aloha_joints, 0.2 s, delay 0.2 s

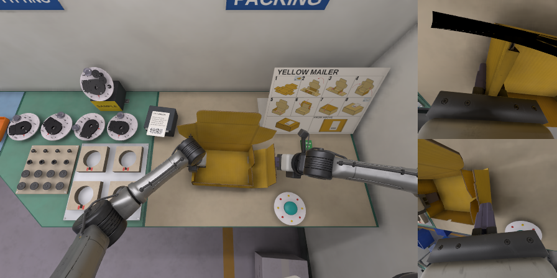R joints 29 71 -75 125 34 -45 81, 342 -297 137, 34 24 -91, -17 -93 -31, 0. L joints 32 11 -68 80 34 -85 46, 424 5 30, 0 0 -100, -25 -97 0, 9. Torso joints 510. Base. Head -11 69. Camera 215 -11 833, 36 -7 -93, -20 -98 0
[0.563, 0.191, -1.188, 1.400, 0.591, -1.476, 0.798, 0.10, 0.500, 1.245, -1.306, 2.182, 0.592, -0.788, 1.415, 0.00, 0.510, 0.000, 0.000, 0.000, -0.199, 1.198]

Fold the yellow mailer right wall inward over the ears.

[0.562, 0.190, -1.188, 1.401, 0.591, -1.475, 0.799, 0.00, 0.604, 1.064, -1.335, 2.102, 0.783, -1.110, 1.355, 0.42, 0.510, 0.000, 0.000, 0.000, -0.202, 1.197]
